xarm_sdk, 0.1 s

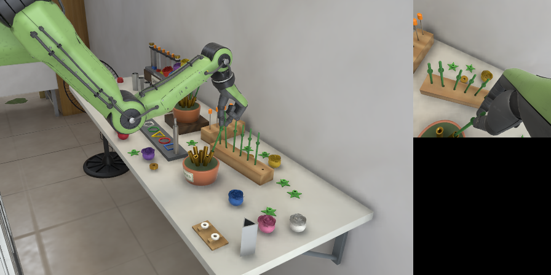R 579 -128 1037, -25 14 -96, 96 -12 -27, 0, tips 16 40 125, 16 55 125, 7 45 63, -10 43 56. Base. Camera 18 -977 1492, 45 77 -45, 87 -50 2
arm.set_servo_cartesian([578.9, -128.1, 1036.8, -164.3, -5.7, 81.2])
arm.set_gripper_position(0)
arm.move_thumb(15.6, 39.6, 124.5)
arm.move_index(16.1, 55.3, 125.4)
arm.move_middle(6.6, 44.9, 62.9)
arm.move_ring(-10.3, 43.0, 55.7)
base.move(0.0, 0.0, 0.0)

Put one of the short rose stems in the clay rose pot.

arm.set_servo_cartesian([577.3, -126.8, 1032.1, -164.3, -5.6, 81.1])
arm.set_gripper_position(4)
arm.move_thumb(17.3, 51.5, 120.5)
arm.move_index(18.2, 44.0, 121.4)
arm.move_ring(-10.2, 42.2, 56.2)
